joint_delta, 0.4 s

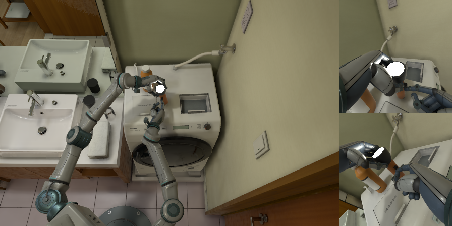R joints 86 4 93 66 -139 -41 151, 707 219 83, 31 89 -34, 93 -35 -8, 0, tips 32 78 94, 28 110 115, 5 29 74, -8 26 68, -19 28 64. L joints 88 31 126 41 74 68 163, 783 215 149, 18 -54 -82, -96 10 -27, 43, tips 14 -18 122, 21 -78 123, 4 -74 122, -12 -74 120, -28 -76 108. Torso joints 792. Camera 285 -224 1189, 36 28 -89, 63 -78 2

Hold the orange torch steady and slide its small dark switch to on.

R500501500502493500501500t500500500i505499501m500500500r499500500l500500501 L500499500499500500500485t502471490i499520497m500506498r500500500l500500500
